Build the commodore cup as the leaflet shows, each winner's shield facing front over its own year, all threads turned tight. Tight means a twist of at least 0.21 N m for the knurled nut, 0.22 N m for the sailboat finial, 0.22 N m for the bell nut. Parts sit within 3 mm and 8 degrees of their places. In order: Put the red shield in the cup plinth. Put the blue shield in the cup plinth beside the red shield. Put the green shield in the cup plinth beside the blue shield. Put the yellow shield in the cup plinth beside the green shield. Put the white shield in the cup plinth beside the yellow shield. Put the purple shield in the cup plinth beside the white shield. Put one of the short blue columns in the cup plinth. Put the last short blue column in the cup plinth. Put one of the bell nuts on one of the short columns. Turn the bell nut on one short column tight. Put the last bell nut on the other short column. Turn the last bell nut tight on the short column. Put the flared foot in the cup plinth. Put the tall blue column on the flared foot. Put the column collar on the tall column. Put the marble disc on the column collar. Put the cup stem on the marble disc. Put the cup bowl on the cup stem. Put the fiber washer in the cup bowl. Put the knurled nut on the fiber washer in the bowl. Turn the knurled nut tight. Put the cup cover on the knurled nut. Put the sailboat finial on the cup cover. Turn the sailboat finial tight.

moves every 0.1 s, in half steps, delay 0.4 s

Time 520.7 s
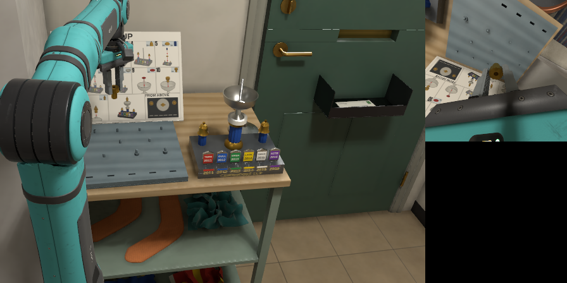C534 R451648522499600500444500417027

R638446507499442498500
R647466508500442498500
R652482510500442498500
R656494510500440498500
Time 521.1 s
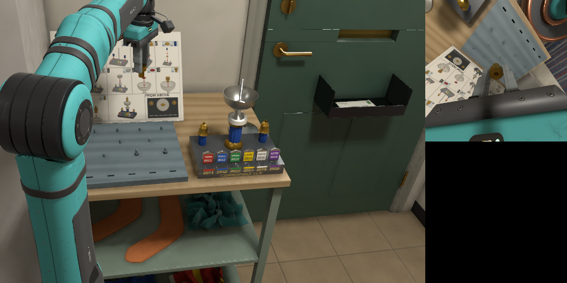C534 R471631523499600500475500403027

R660498509500440498500
R660500509500440498500
R658500509500442498500
R651502508501444498500
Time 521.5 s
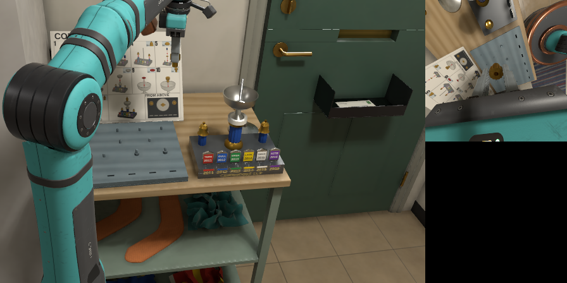C534 R494625525499600500509500400027

R625512506499454497500
R594520505499466497500
R554520504499480497500
R523510501
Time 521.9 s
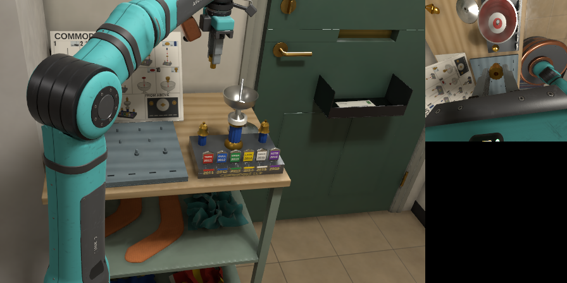C534 R520625526499600500542501409027

R506502499
hold
hold
hold
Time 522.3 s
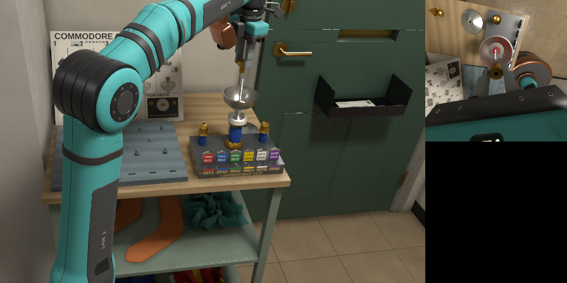C534 R536628527499600500558500419027

hold
hold
R494496498
hold
hold
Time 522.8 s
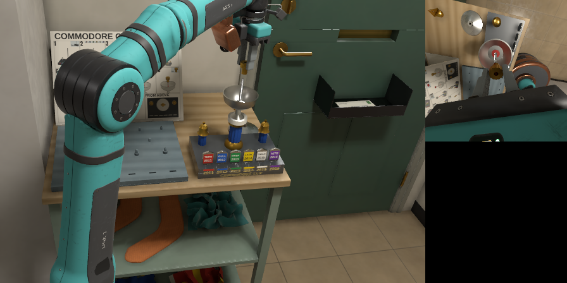C534 R536629527500600500559500419027

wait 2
R498506499
R497516500
R497520500501500498500
R497520500
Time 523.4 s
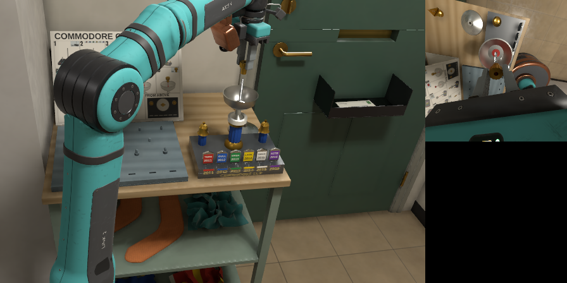C534 R536629527500600500559500419027

R498518499
R497516498
R498510499
hold
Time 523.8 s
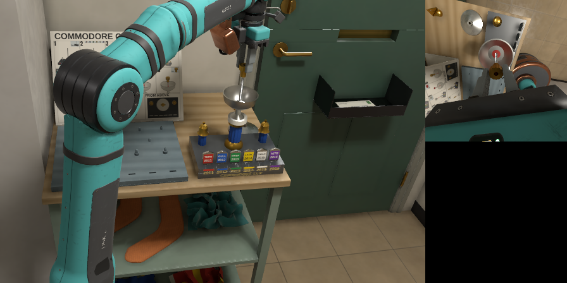C534 R536632528500600500559500419027

hold
hold
hold
R497526498
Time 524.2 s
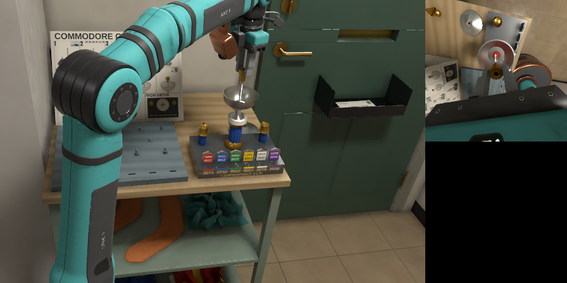C534 R536634528500600500559500419027

R497554498
R497576498
R498574499
R498564499
R498550499
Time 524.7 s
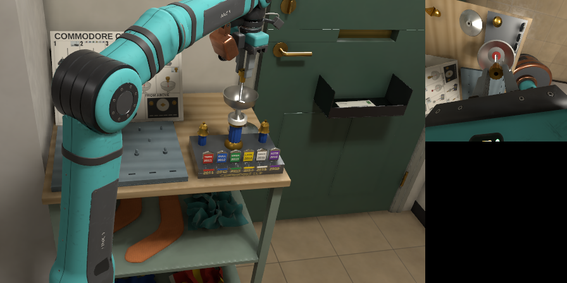C534 R536638528500600500559500419027

R497534498
R497520498
hold
hold
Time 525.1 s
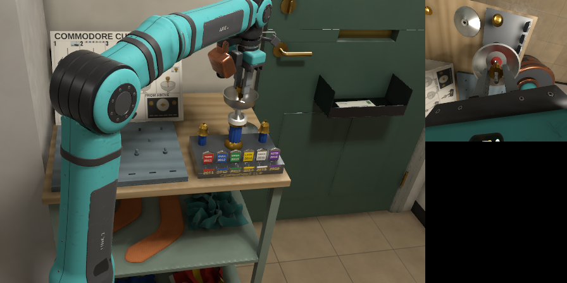C534 R536650528500600500559500419027

hold
R498500499502544501504
R498500499502588501500
R498502499502622501500
R498502499502634501500
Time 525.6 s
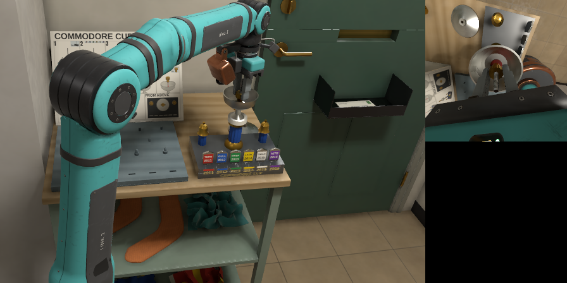C534 R536652528501600500559500419027

R496502499502636501500
R498500498502638500500
R498500498502638502500
R497500499503638501500
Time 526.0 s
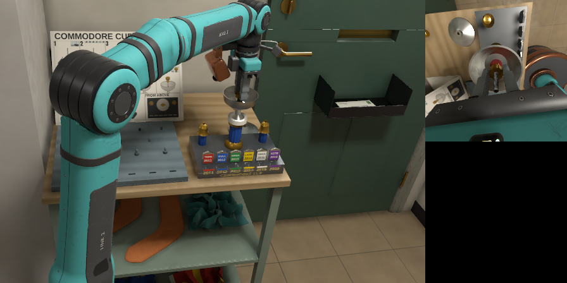C534 R536652528500600500516500401027

R497500499501638502500
R497500500500638500500
R497502498500638500500
R496502498500638500500
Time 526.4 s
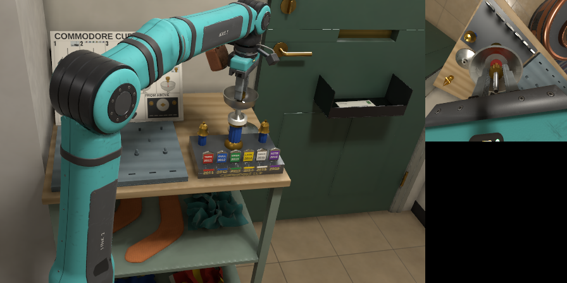C534 R536652528500600500442500419027

R496500499500638500500
R496500500500638500500
R498500498500638500500
R497500499500638500500
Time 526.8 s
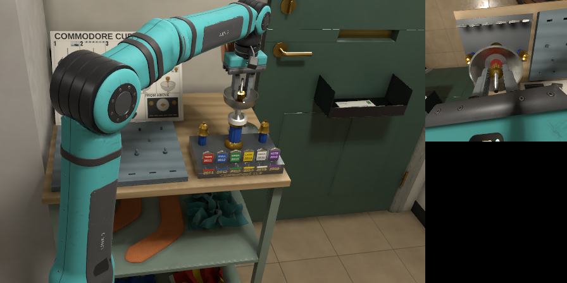C534 R536652528500600500401500484027

R497500499500638500500
R497500500500638500500
R497500500500638500500
R498500499502638501500
